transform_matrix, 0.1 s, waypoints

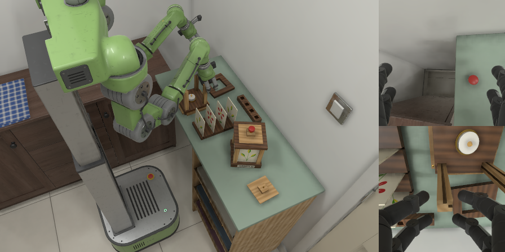R 500 58 144, 23 2 -97, 1 100 2, 37, tips 18 -24 146, 18 29 146, -18 22 146, -18 -22 146. L 587 382 169, 53 21 -82, 2 -97 -23, 126, tips 18 74 147, 18 -74 147, -18 -74 147, -18 74 147. Base. Camera -15 -841 1188, 25 55 -80, 91 -42 -1
right matrix: -0.973 0.012 0.232 0.500 0.017 1.000 0.019 0.058 -0.232 0.022 -0.973 0.144; gripper: 0.037; thumb: 0.018 -0.024 0.146; index: 0.018 0.029 0.146; middle: -0.018 0.022 0.146; ring: -0.018 -0.022 0.146
left matrix: 0.849 0.018 0.529 0.587 -0.108 -0.972 0.208 0.382 0.518 -0.234 -0.823 0.169; gripper: 0.126; thumb: 0.018 0.074 0.147; index: 0.018 -0.074 0.147; middle: -0.018 -0.074 0.147; ring: -0.018 0.074 0.147
base: 0.000 0.000 0.000

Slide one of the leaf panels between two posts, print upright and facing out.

right matrix: -0.971 0.012 0.237 0.500 0.017 1.000 0.018 0.058 -0.237 0.022 -0.971 0.144; gripper: 0.032; thumb: 0.018 -0.023 0.146; index: 0.018 0.024 0.146; middle: -0.018 0.023 0.147; ring: -0.018 -0.022 0.147
left matrix: 0.855 0.021 0.518 0.587 -0.103 -0.972 0.210 0.383 0.508 -0.233 -0.829 0.169
base: -0.001 0.000 0.000
